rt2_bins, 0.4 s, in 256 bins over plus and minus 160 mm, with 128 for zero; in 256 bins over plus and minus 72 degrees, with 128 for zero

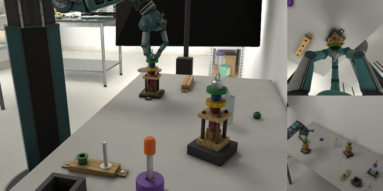R 402 346 162, 0 0 -100, -57 -82 0, 20, tips 0 -18 152, 15 9 152, -16 9 153. Base. Camera 1336 -190 372, -83 44 -33, 47 88 -1

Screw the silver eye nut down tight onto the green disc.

0 128 128 128 128 128 154 217 128 121 131 136 132 132 119 134 132 128 128 128
